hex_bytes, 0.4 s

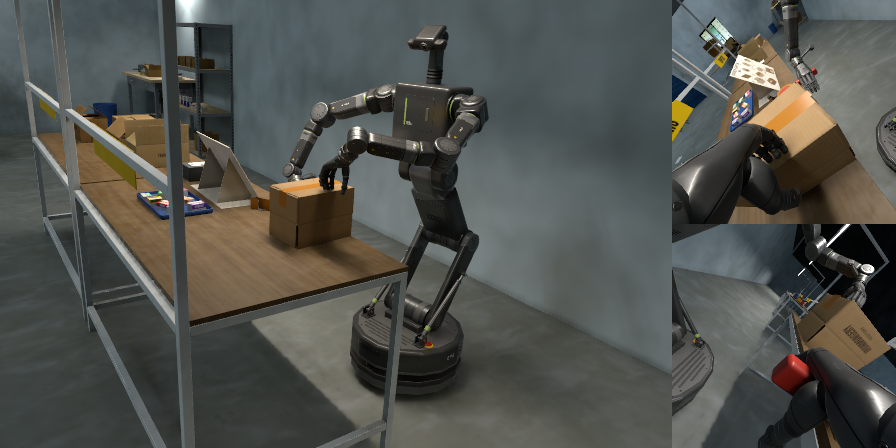R -84 736 2303, 14 93 -34, 48 -37 -79, 96, tips 15 -12 123, 21 102 125, 4 104 126, -12 101 123, -29 100 105. L 28 504 1862, -2 100 1, 63 2 -78, 52, tips 15 -13 125, 21 -80 125, 4 -81 125, -12 -81 122, -28 -83 110. Base. Camera 1491, 2 32 95, 100 -5 0

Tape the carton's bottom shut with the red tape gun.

80381076E80080080000A8008008008008008008008008007FA8167F780381B7EE7FE80774C8078037FA4F980186C8018037858087FF78E7FF8007918008017937F3800800800
